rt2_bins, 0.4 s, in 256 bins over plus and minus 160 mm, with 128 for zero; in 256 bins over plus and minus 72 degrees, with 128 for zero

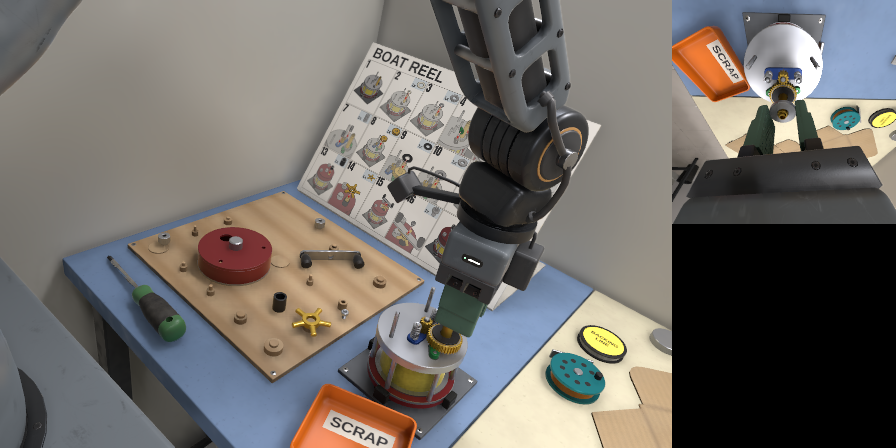R 485 -148 123, 0 0 -100, 99 16 0, 28. Base. Camera 58 -277 455, 70 49 -52, 64 -75 15

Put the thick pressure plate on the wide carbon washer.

0 128 128 121 128 128 128 189 128 128 128
